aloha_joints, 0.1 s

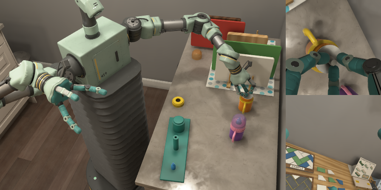R joints 17 102 29 133 -124 62 -59, 440 -344 597, 98 16 -14, 18 -98 12, 142, tips 0 -82 147, 71 41 147, -71 41 147. L joints 74 61 -81 93 -147 84 35, 593 454 125, 43 21 -88, 81 34 47, 14, tips 0 15 147, 14 -8 146, -13 -6 146. Torso joints 488. Base. Camera 1033 -629 1259, -53 46 -71, 72 69 -9
[1.287, 1.067, -1.407, 1.615, -2.573, 1.466, 0.613, 0.10, 0.000, 0.015, 0.147, 0.014, -0.008, 0.146, -0.013, -0.006, 0.146, 0.295, 1.784, 0.507, 2.329, -2.158, 1.075, -1.037, 1.00, 0.000, -0.082, 0.147, 0.071, 0.041, 0.147, -0.071, 0.041, 0.147, 0.488, 0.000, 0.000, 0.000]

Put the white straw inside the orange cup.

[1.322, 1.107, -1.396, 1.730, -2.601, 1.560, 0.694, 0.15, 0.000, 0.021, 0.147, 0.018, -0.011, 0.146, -0.017, -0.009, 0.146, 0.298, 1.783, 0.507, 2.330, -2.158, 1.078, -1.039, 1.00, 0.000, -0.082, 0.147, 0.071, 0.041, 0.147, -0.071, 0.041, 0.147, 0.488, 0.000, 0.000, 0.000]
